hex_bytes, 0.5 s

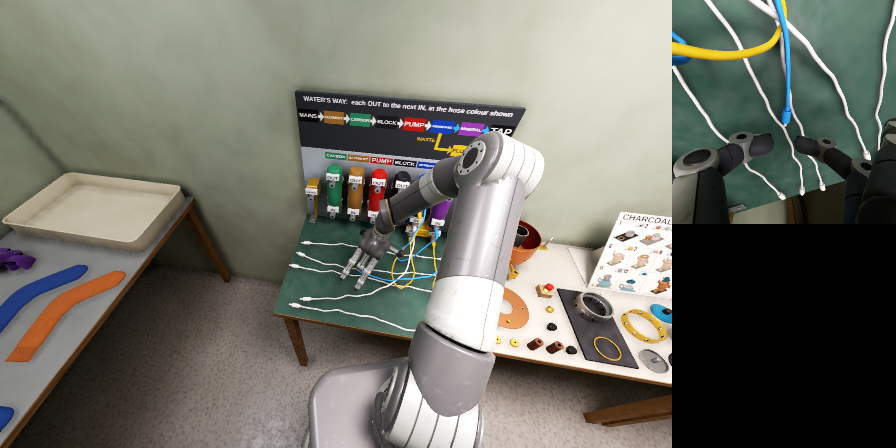R 112 861 580, -21 98 0, -54 -11 -83, 24, tips 0 -24 158, 30 125 157, 0 23 160, -30 125 157. Base. Head -8 48. Camera 1711, 0 74 67, 100 0 0

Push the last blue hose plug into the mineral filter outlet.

82180B8477FB80E7E2D7C800800800800800800800800800800800800800800800800800
